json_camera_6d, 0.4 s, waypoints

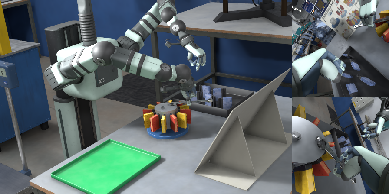R 179 28 1727, 26 88 40, 15 -45 88, 3, tips 15 27 90, 15 48 91, 5 37 53, -8 36 47. L 226 -123 1886, 10 92 38, -77 -17 62, 0, tips 18 -37 68, 15 -40 105, 5 -37 63, -8 -33 56. Base. Camera 784, -9 -92 -37
{"right": {"position": [0.179, 0.028, 1.727], "rotation": [-0.955, 0.164, 0.247, 0.151, -0.447, 0.882], "gripper": 0.003, "thumb": [0.015, 0.027, 0.090], "index": [0.015, 0.048, 0.091], "middle": [0.005, 0.037, 0.053], "ring": [-0.008, 0.036, 0.047]}, "left": {"position": [0.226, -0.123, 1.886], "rotation": [-0.633, 0.351, -0.690, -0.768, -0.169, 0.618], "gripper": 0.000, "thumb": [0.018, -0.037, 0.068], "index": [0.015, -0.040, 0.105], "middle": [0.005, -0.037, 0.063], "ring": [-0.008, -0.033, 0.056]}, "base": [0.000, 0.000, 0.000]}

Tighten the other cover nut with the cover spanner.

{"right": {"position": [0.177, 0.027, 1.727], "rotation": [-0.955, 0.164, 0.247, 0.151, -0.448, 0.881], "gripper": 0.000, "thumb": [0.016, 0.037, 0.086], "index": [0.017, 0.038, 0.085], "middle": [0.005, 0.037, 0.053], "ring": [-0.008, 0.035, 0.048]}, "left": {"position": [0.226, -0.123, 1.887], "rotation": [-0.633, 0.351, -0.690, -0.768, -0.169, 0.618], "gripper": 0.000, "thumb": [0.018, -0.037, 0.068], "index": [0.015, -0.041, 0.105], "middle": [0.005, -0.036, 0.063], "ring": [-0.008, -0.033, 0.056]}, "base": [0.000, 0.000, 0.000]}
